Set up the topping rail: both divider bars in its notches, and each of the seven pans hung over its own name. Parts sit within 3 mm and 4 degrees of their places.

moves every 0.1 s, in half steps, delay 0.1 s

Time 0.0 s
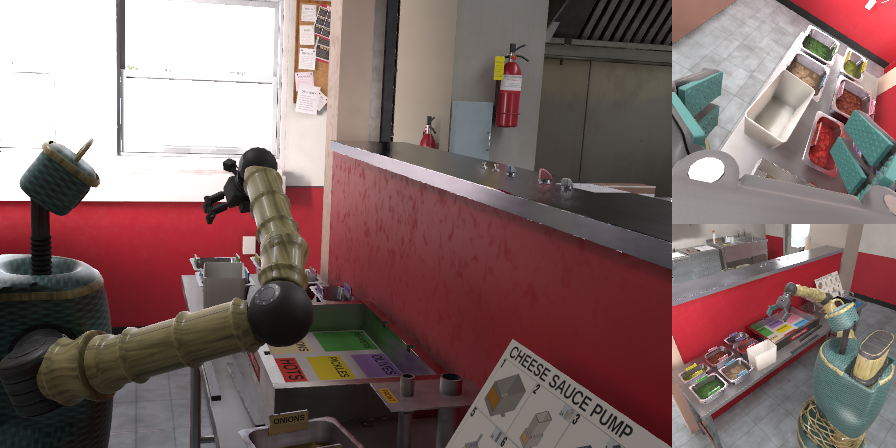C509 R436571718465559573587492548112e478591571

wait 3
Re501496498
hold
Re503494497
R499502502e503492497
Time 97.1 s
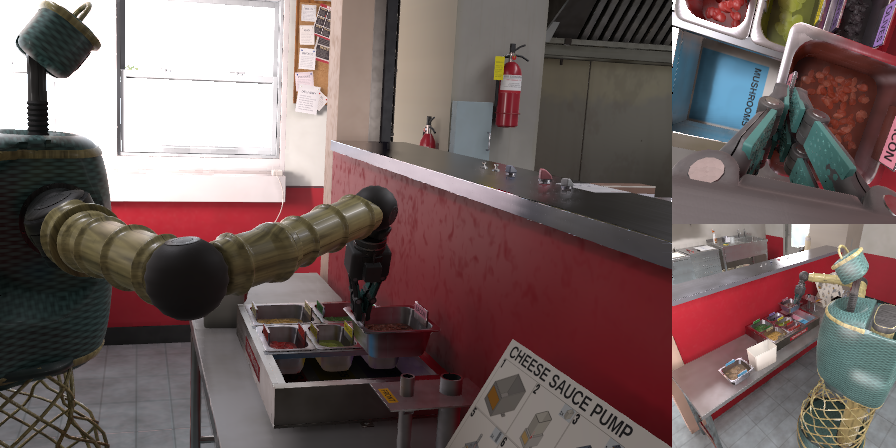C509 R516603621495594534597497524004e448561506

R499544497
R497528501
R499510502
hold
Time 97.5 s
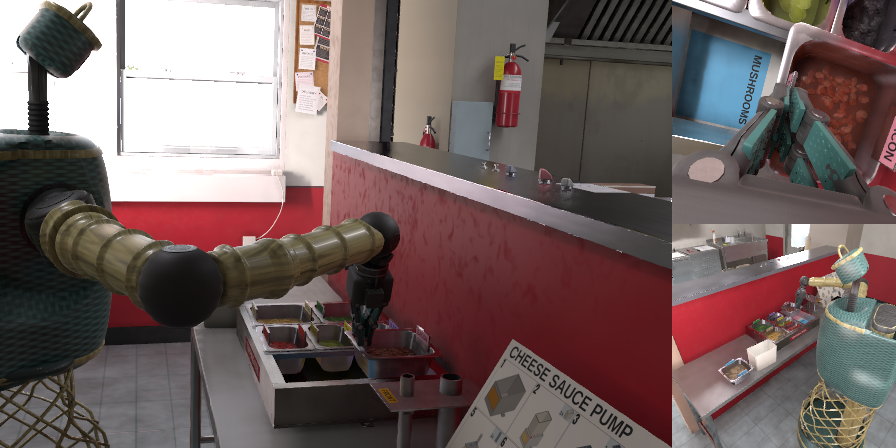C509 R517614619494594533597497524004e447562504

hold
R497494501502502497500
hold
R500496500502500497500
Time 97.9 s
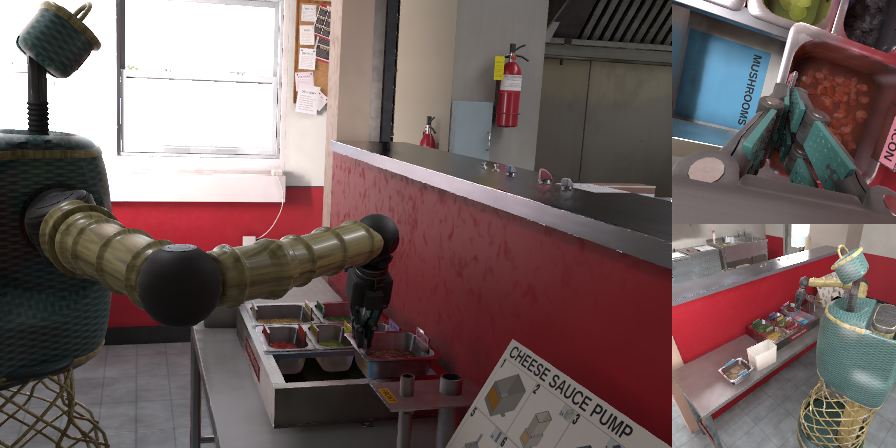C509 R517614619495594534597497524004e446563504

R499496502
R499498502
R498512503
R500528504500500496500
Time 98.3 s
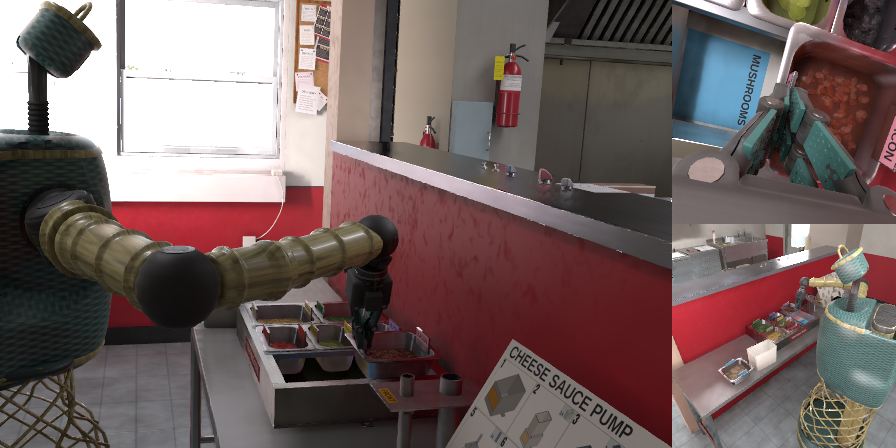C509 R517614619495594534597496524004e446563504

R498534503
R499526502
R499516502
R499510502
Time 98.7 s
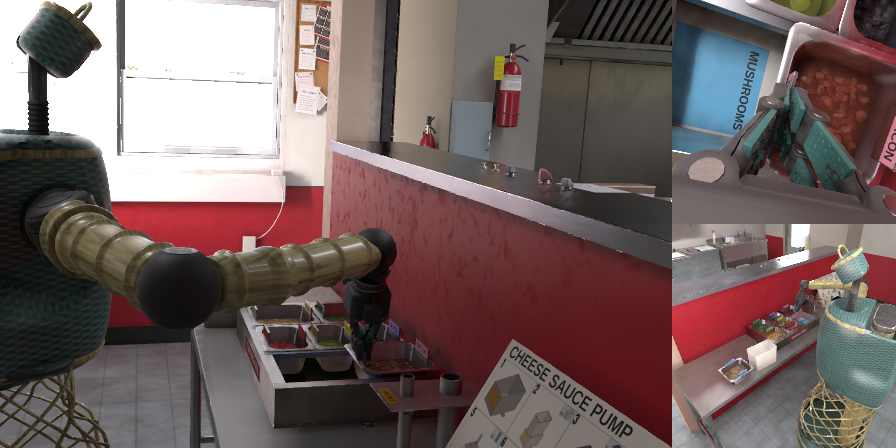C509 R517621620496594534597495524004e446563504

R499504502
R499504502500498500515
hold
R499502502501500498500
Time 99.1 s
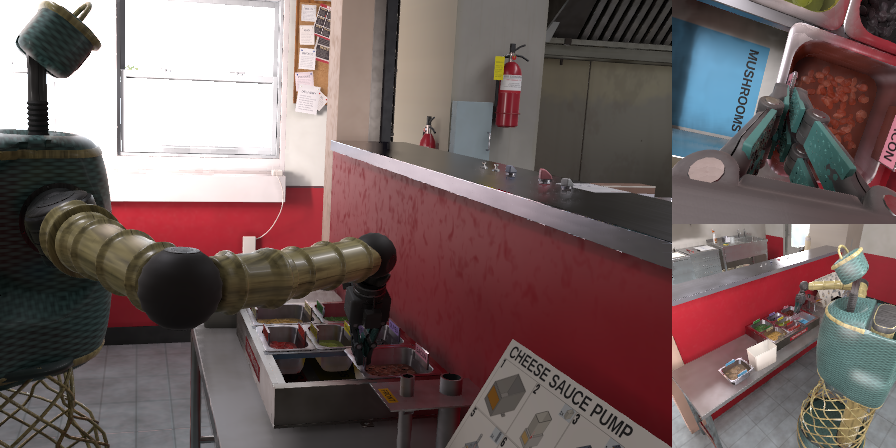C509 R517623620496594533597496524005e447563505

hold
hold
hold
R497478505
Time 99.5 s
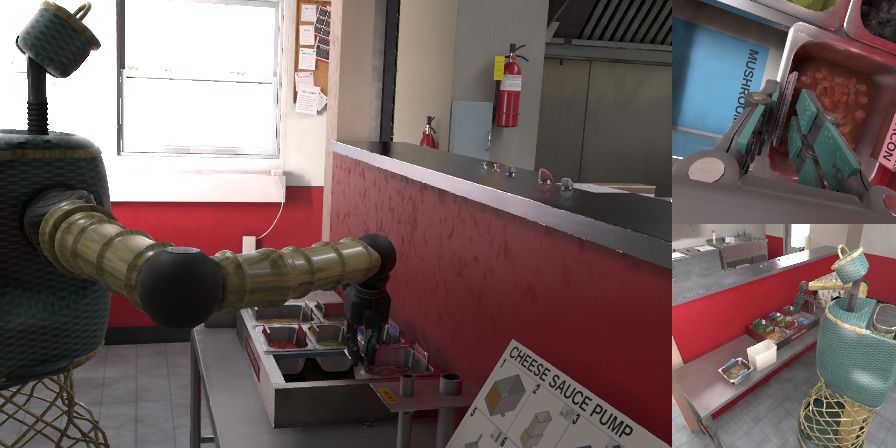C509 R517624620496594534597495524021e447563505

R490454513
R476436537
R462432561
R451440580
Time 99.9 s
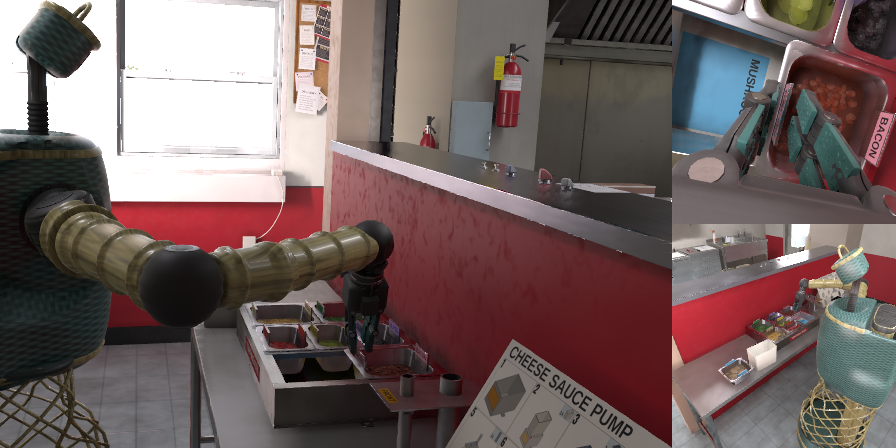C509 R515616623496594534597495524021e448562505

R446454589
R442466591e546474541
R441474593501500503500e550476545
R440482595
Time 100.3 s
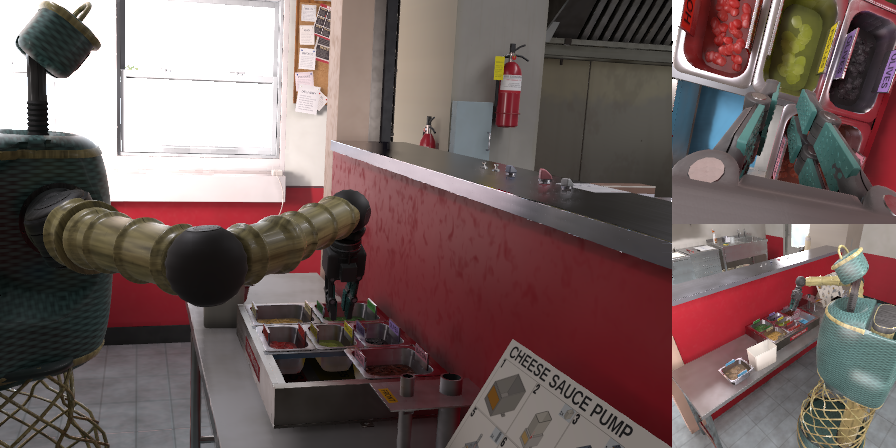C509 R503605641497594533597495524021e456556512

R441486597
R439488596
R439490596
R440494595502498501500
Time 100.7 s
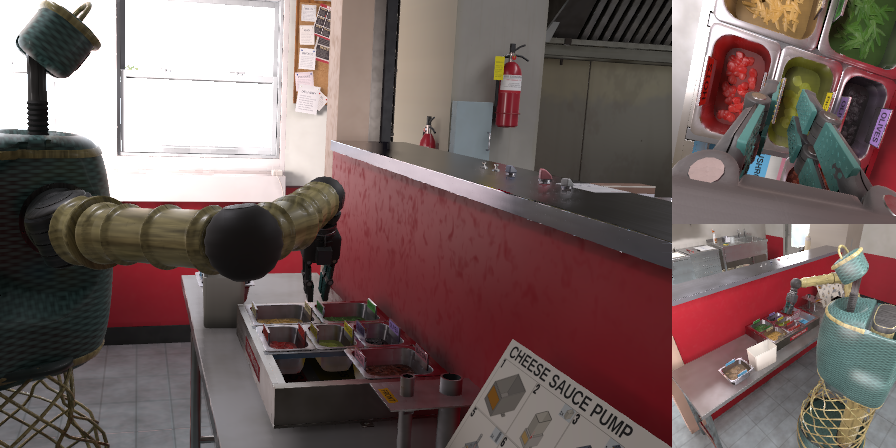C509 R490602661496594533597496524021e468549525

R439496596e555470581
R441498597502500501500
R441500597
R441498597503500502500
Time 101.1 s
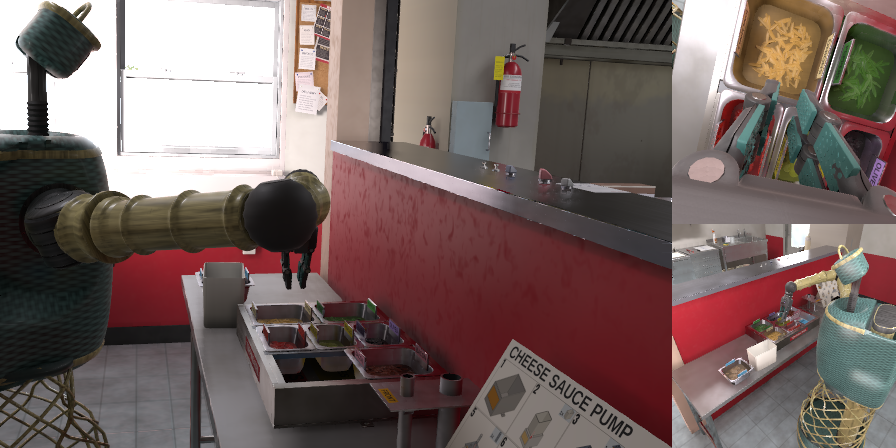C509 R477601682495594533597496525021e480541543

R439498596
R439500596e540472609
R441500597e536476616
R441500597e531474618
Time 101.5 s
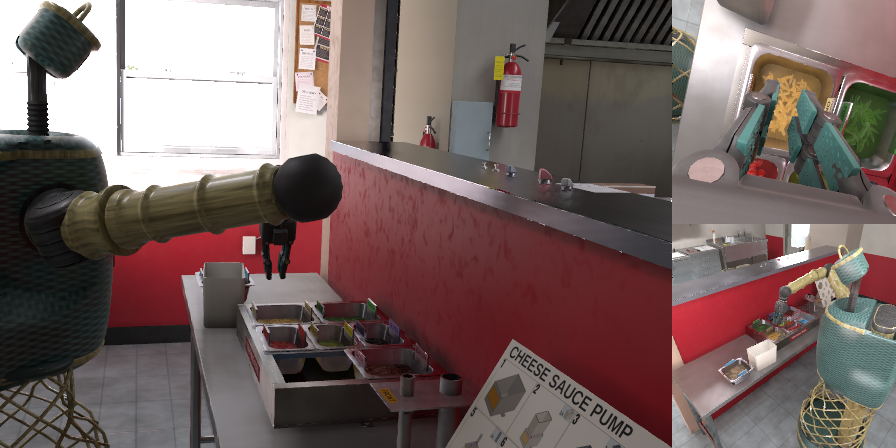C509 R464601703494594534597497525021e489533566

R441498597502500501500e523476623
R439498596
R441500597502500501500
R441500597
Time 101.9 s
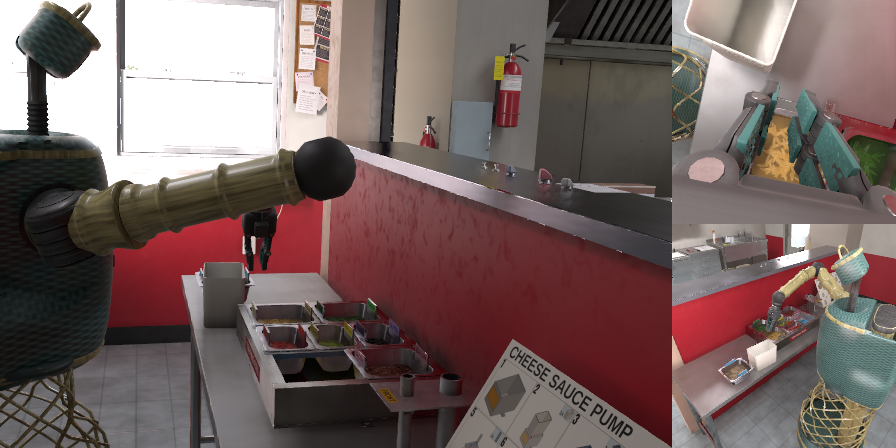C509 R451601723494594534597497524021e495528592

R441500597502500501500
R441500597e495490620
R441502597502500501500
R441504597
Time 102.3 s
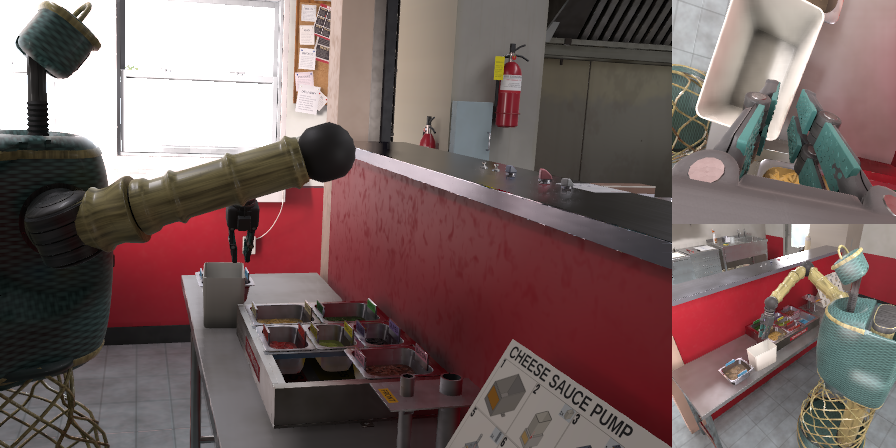C509 R438601744493594534597498525021e495523619

R441506597502500501500
R441508597
R442510596
R443514594502500501500e469514605
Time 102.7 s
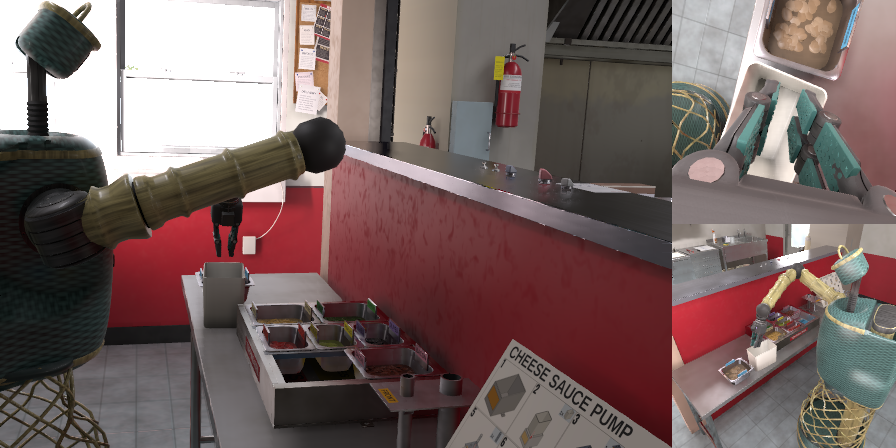C509 R425603765492594534597499525021e490522644

R443520594
R446528591
R449534586
R461540567
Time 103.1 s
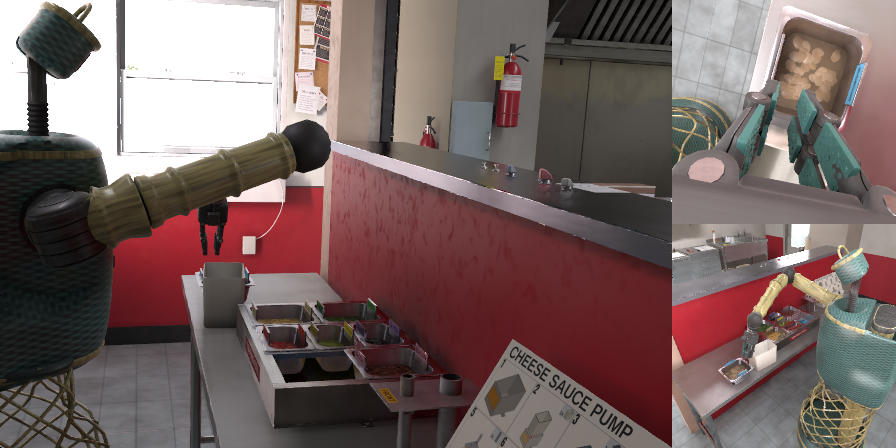C509 R412607784492594534597500525021e482525667

R473544547
R487538527
R497528512
R501514503
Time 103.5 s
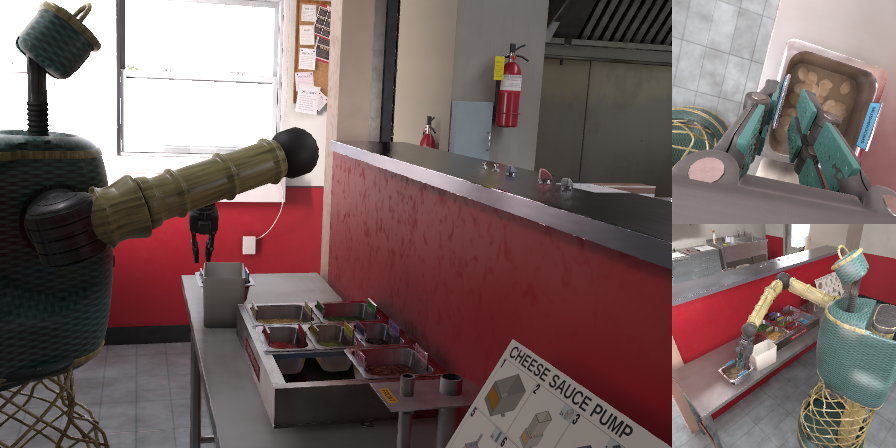C509 R406616795492594534597499525021e476530680

R500504500502500501500
hold
R502500501
R502504501
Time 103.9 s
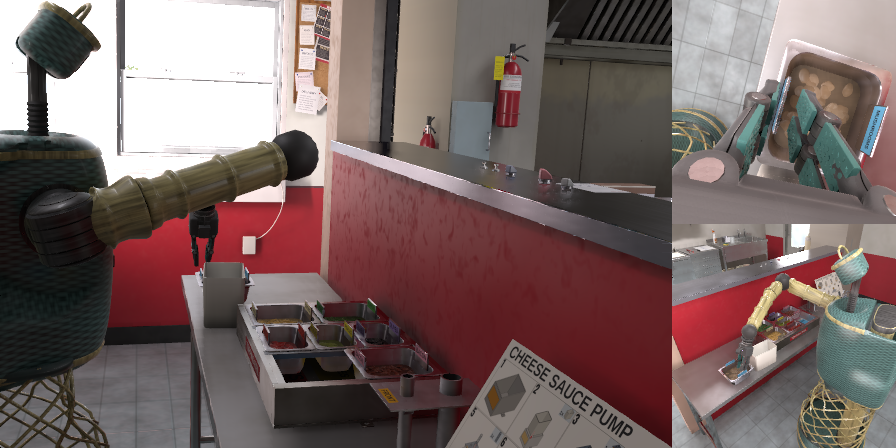C509 R405618796491593535597500525021e476531681

R500518500
R500532500500498500500
R500540500
R500536500
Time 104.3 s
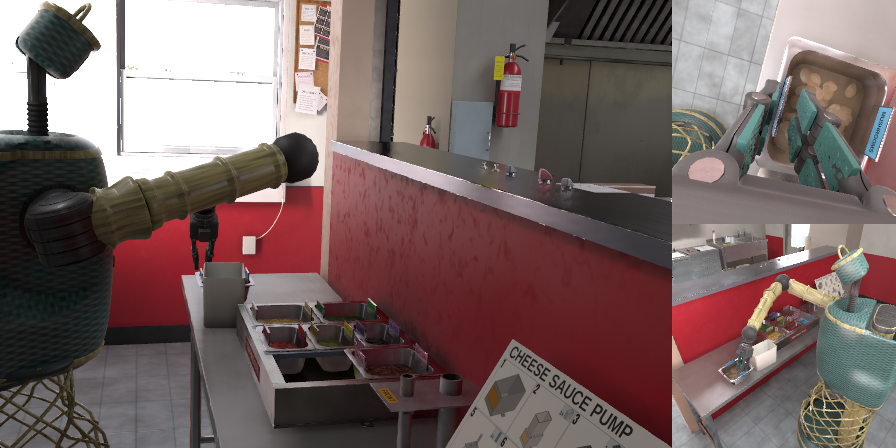C509 R406621796491593535597500525021e476533681

R498528499
R498518499
R500510500
hold
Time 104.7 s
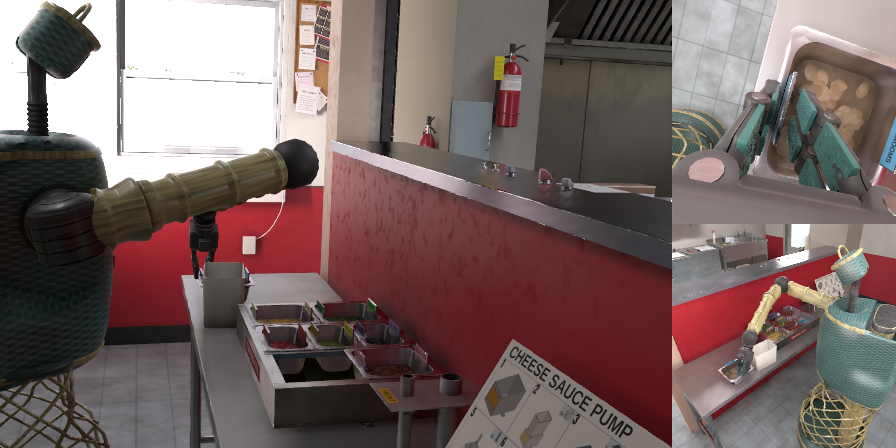C509 R406628796491593535597500525021e477536682

hold
R498500499500500500479
hold
hold
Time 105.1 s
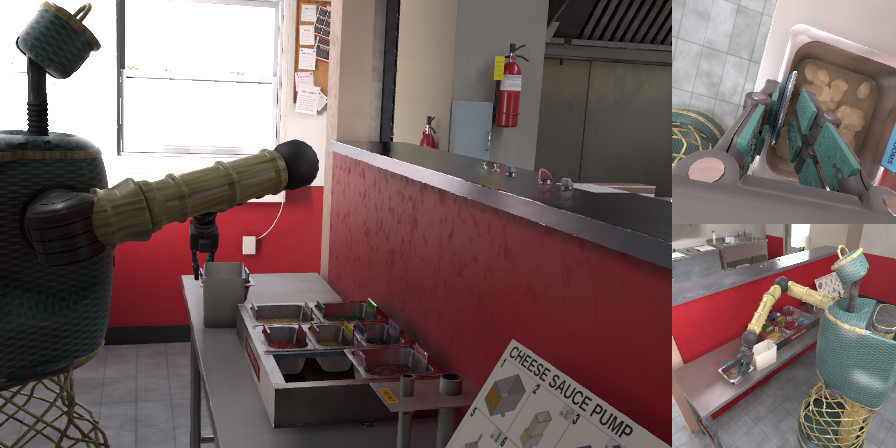C509 R406628796491593535597500525019e477537683

hold
hold
hold
R500478500
R500454500
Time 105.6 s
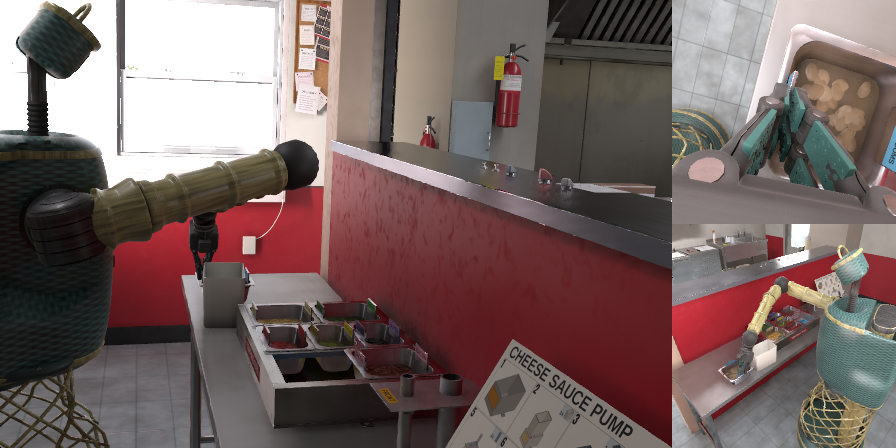C509 R406628796491593535597500525004e477537683

R499424502
R500398500
R504386498
R505386491
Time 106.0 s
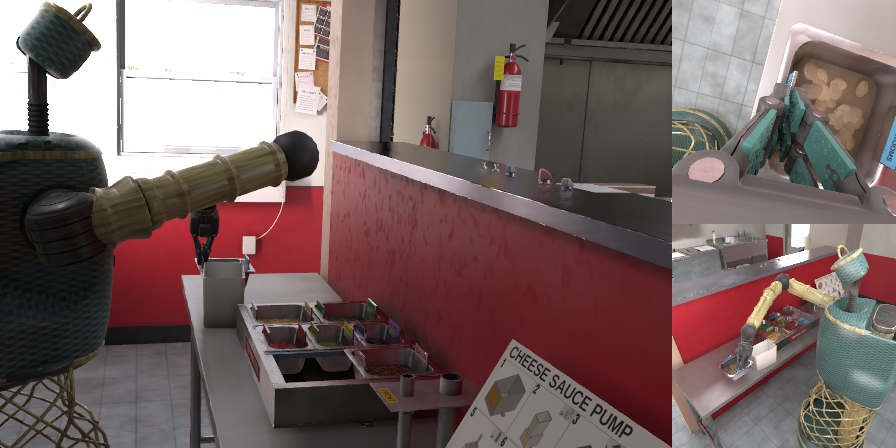C509 R406614796490594534597501525004e476530680

R509392477e503450463
R516402461502500497500e512454447
R527430435
R536458415
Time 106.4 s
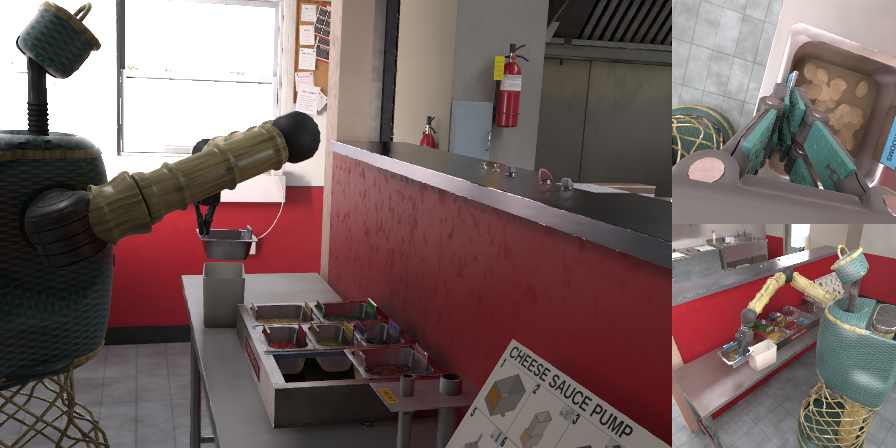C509 R408592791491593534597500525004e477519671

R542482404
R544492401
R543498398
R546498397500500496500
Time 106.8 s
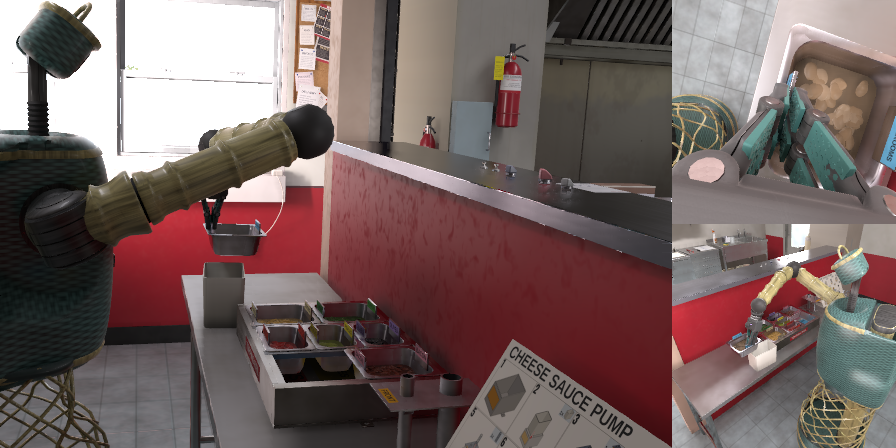C509 R416586771491593535597500525004e485516651

R547500396
R546500397e526512385
R546498397
R548498398
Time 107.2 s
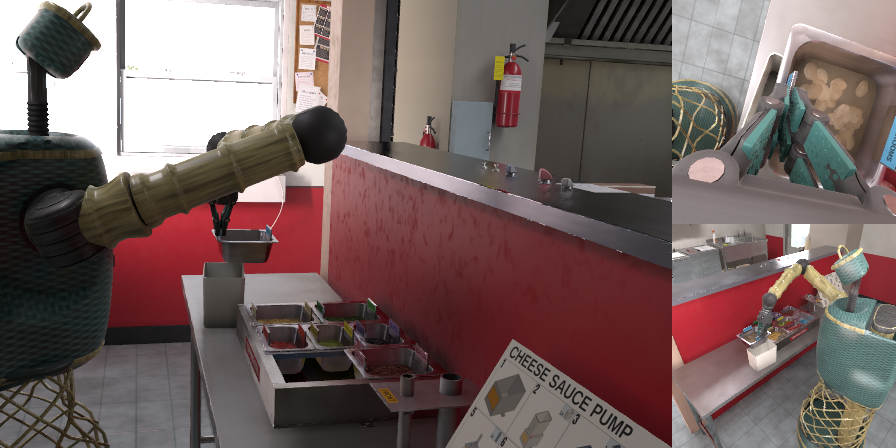C509 R426586749492593535597499525004e491517627

R548498398
R545500399502500497500
R545500399e496524372
R546498397e490530371
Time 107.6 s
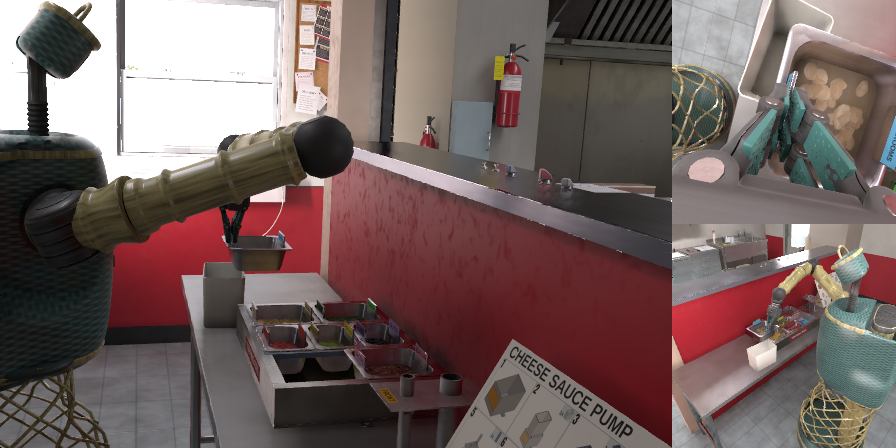C509 R436586728492593536597498525004e493520600

R546498397499502497500e482530372
R545498399e475532372
R543498398
R544498396
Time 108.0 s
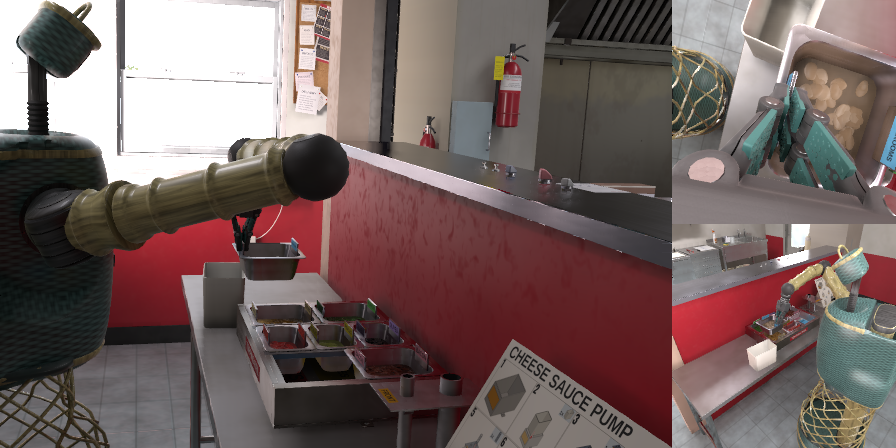C509 R446587706493593536597498524004e490528572

R543498395
R540498396
R540498396500500496500e438552380
R540498396
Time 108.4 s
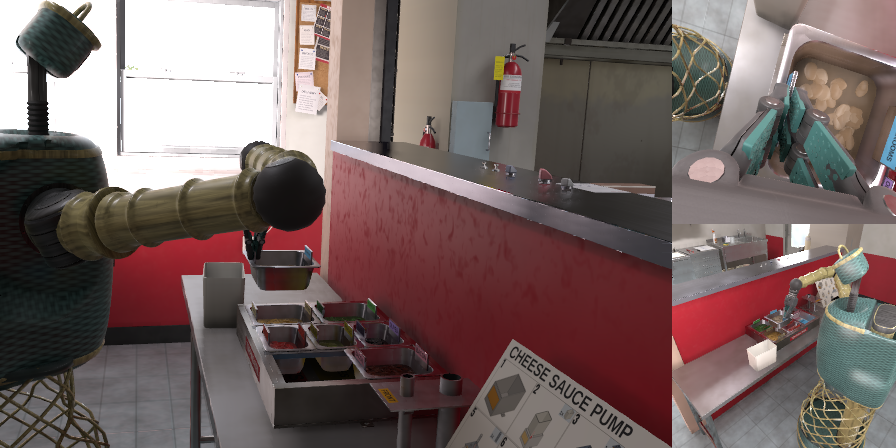C509 R455586683493593536597498524004e480536544

R537500394
R534500395
R534498395
R534498395
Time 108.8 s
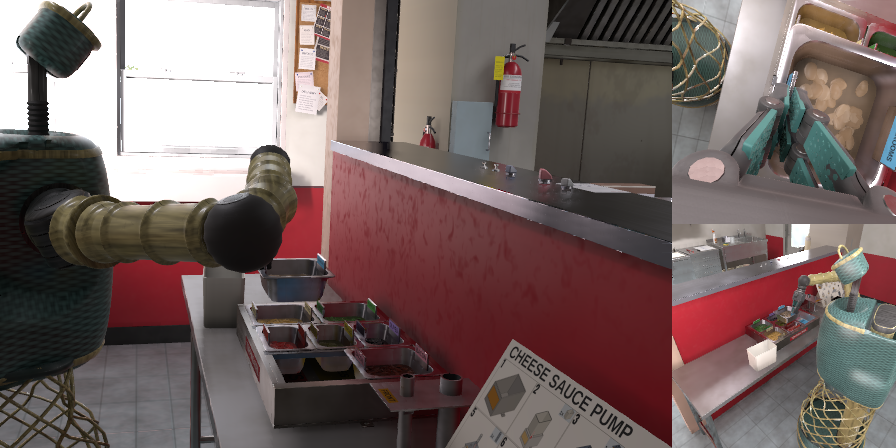C509 R463587661494593536597497524004e464548520

R532498394
R530498393
R528502393500502496500
R525510394
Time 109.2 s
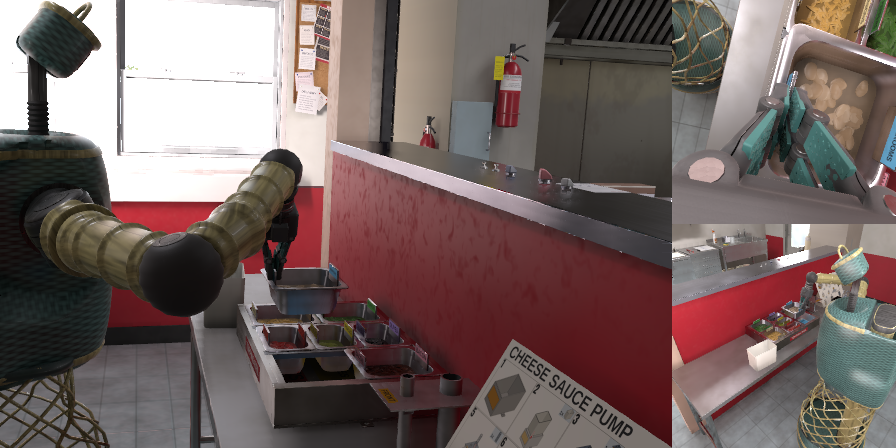C509 R470587638494593536597497524004e445560503

R525528399
R520550410
R515572430e421538468
R511582449
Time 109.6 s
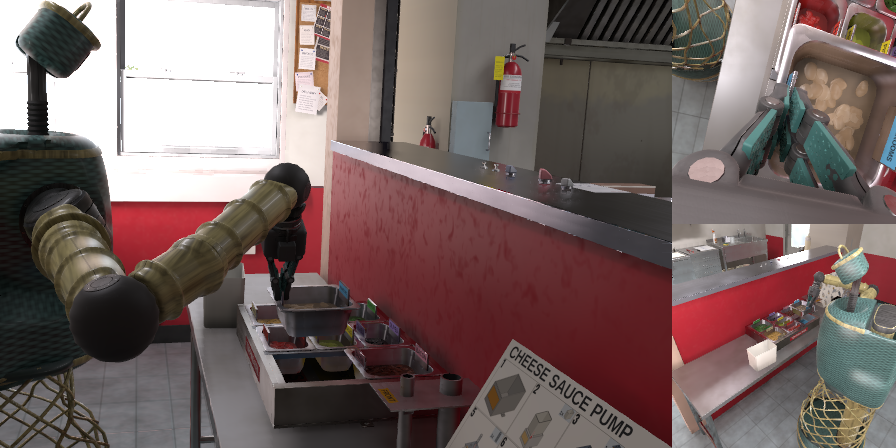C509 R475593616495593537597496524004e425573492

R506578471
R503566488
R500548496
R499530497
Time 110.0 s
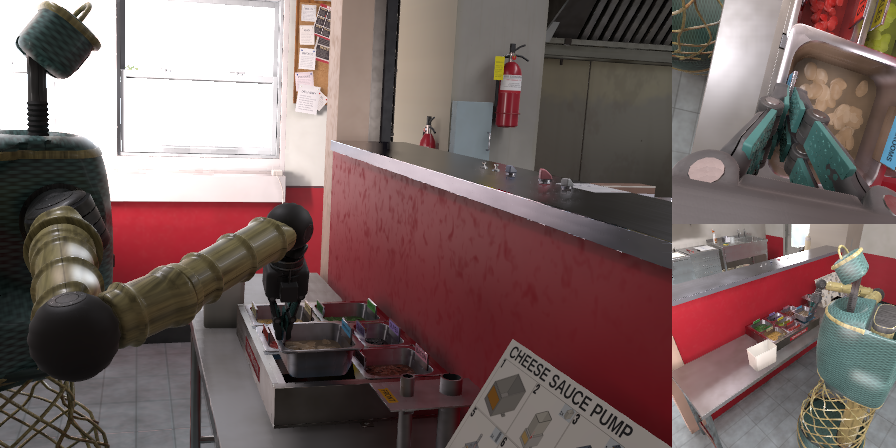C509 R477610609495593537597496524004e415577489

R500510500
hold
R499496502
hold
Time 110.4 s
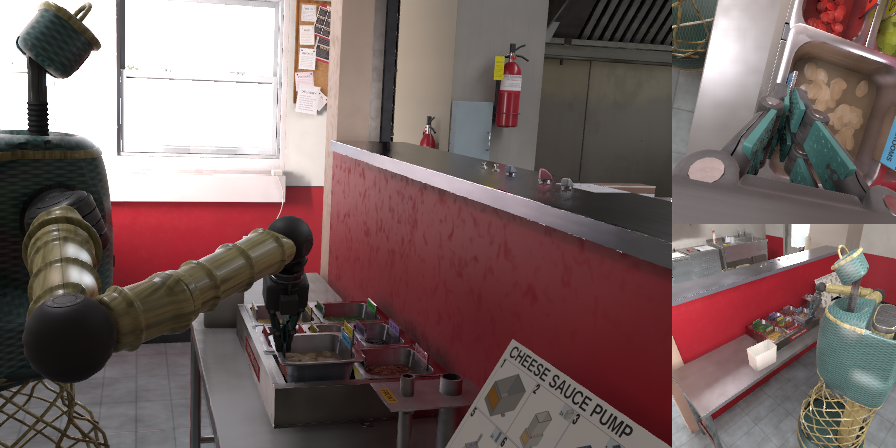C509 R477614609495593536597496523004e414577488

R500496500502500497500
R500496500
R499506502
R498524503
R498532503498498499500
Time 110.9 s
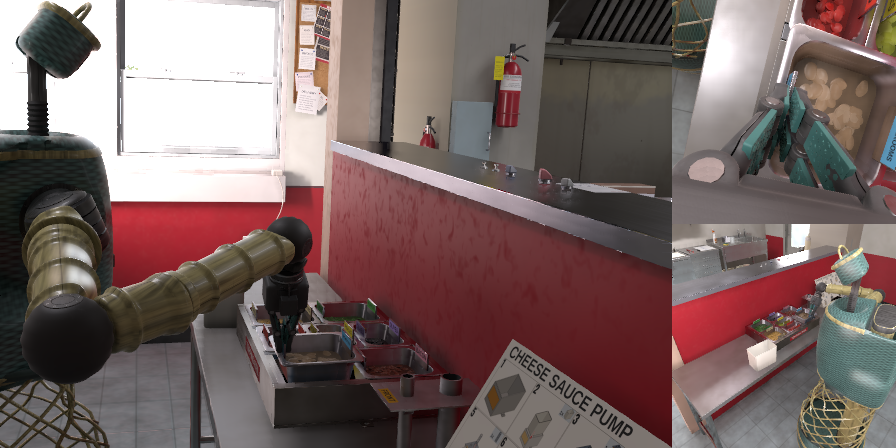C509 R477615609496593537597495523004e413577488

R499530502
R499522502
R499514502
R499506502
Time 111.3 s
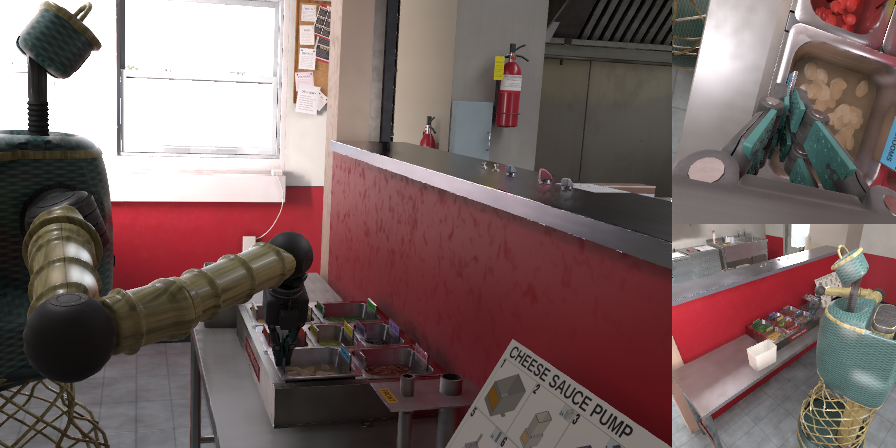C509 R477622609495593536597496524004e414577488

R499504502
R499502502500500500515
hold
R499502502501500498500
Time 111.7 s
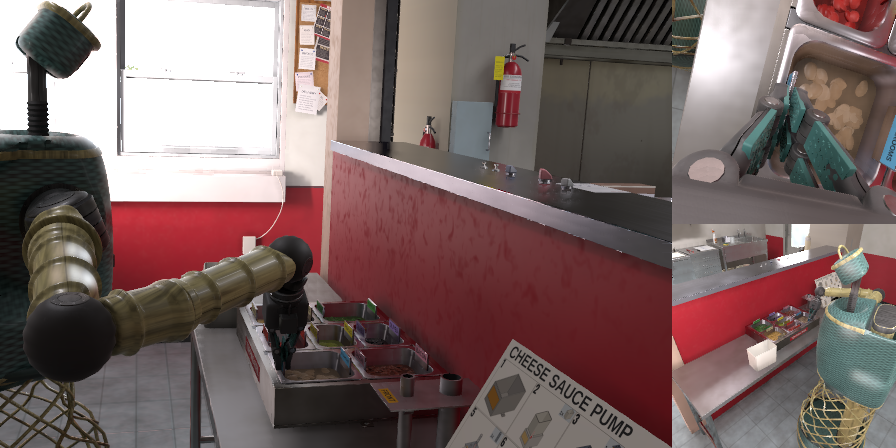C509 R477624609494593536597497524010e414577488

hold
hold
hold
R500482500
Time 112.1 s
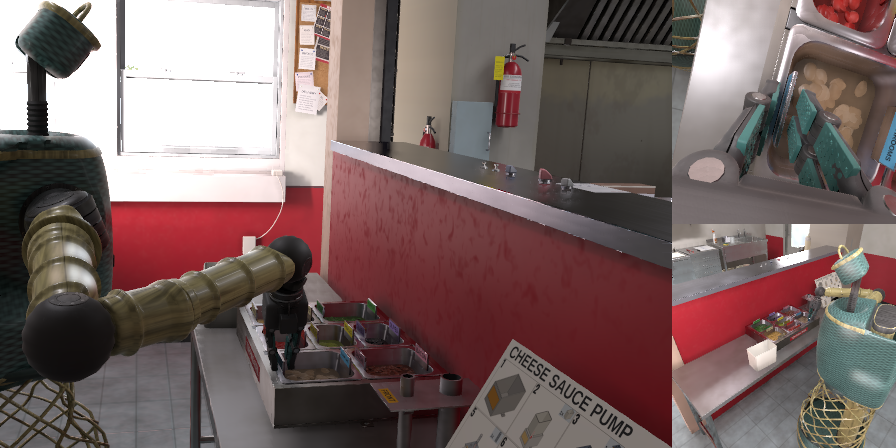C509 R477624609495593536597496524021e414577488

R500458500500500500540
R497430501500500500540
R491412499500500500540
R477410496500500500540
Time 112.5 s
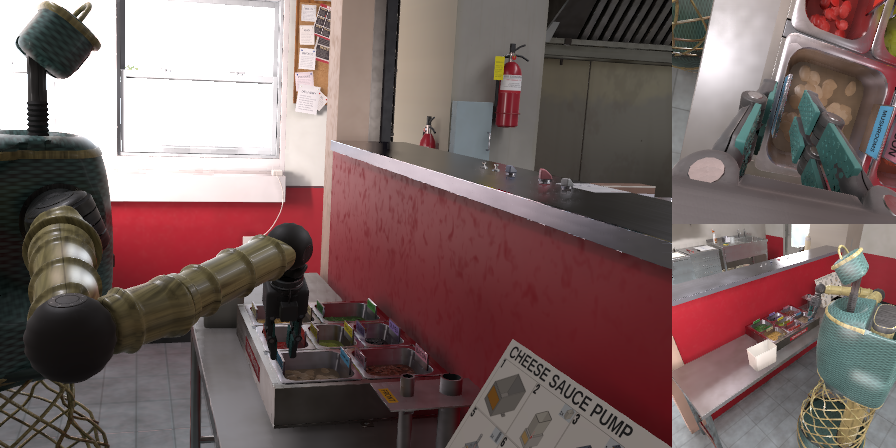C509 R477615609495593536597496524035e414577488

R463422492500500500540e487504495
R452444491500500500536e478504494
R450466490
R459482490
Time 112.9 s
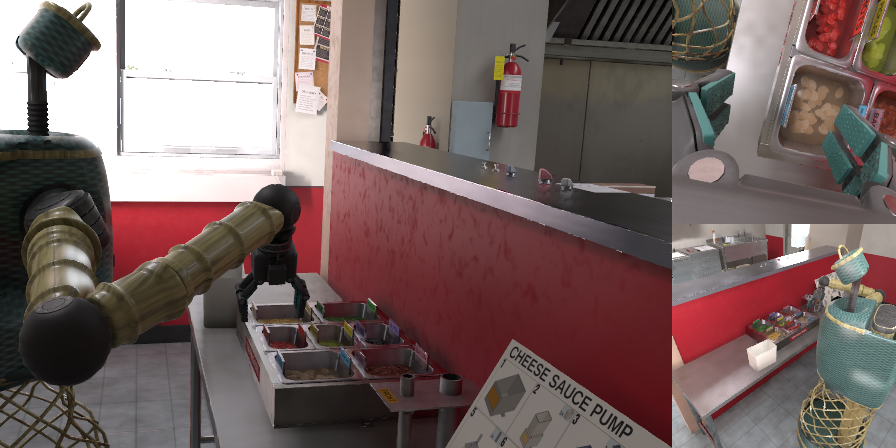C509 R470599607496593536597495524109e412578488

R472492493
R485496498
hold
hold
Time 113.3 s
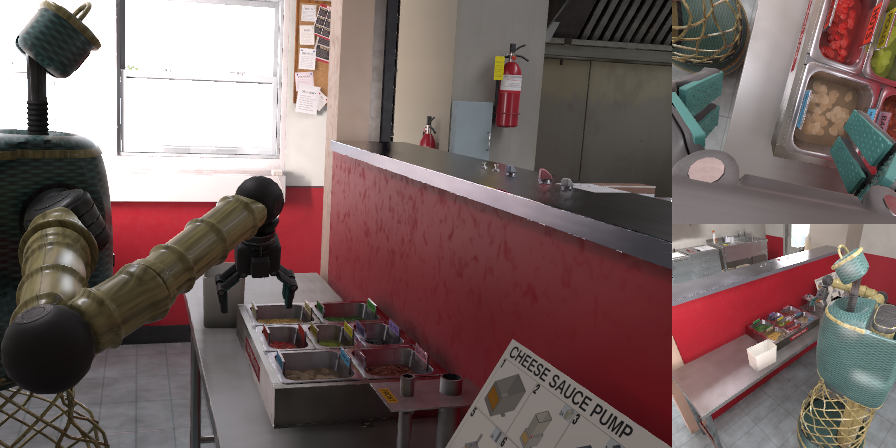C509 R463597606496593536597495524112e407581487

hold
hold
hold
hold
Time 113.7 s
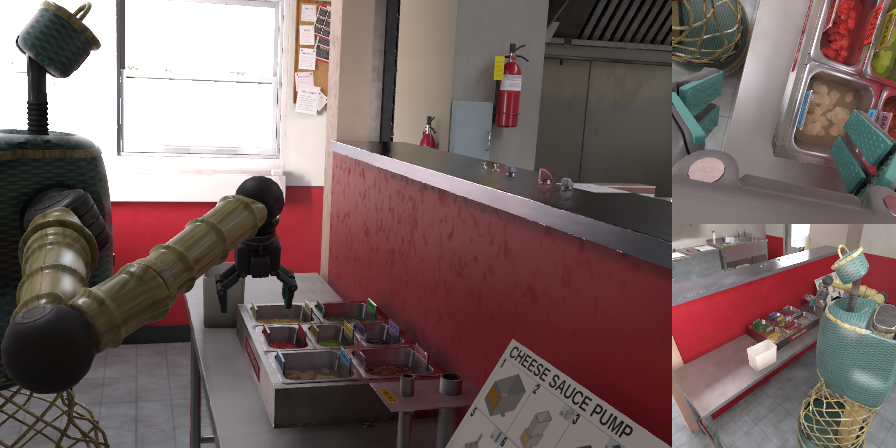C509 R463597606496593536597495524112e408581487

hold
hold
hold
hold
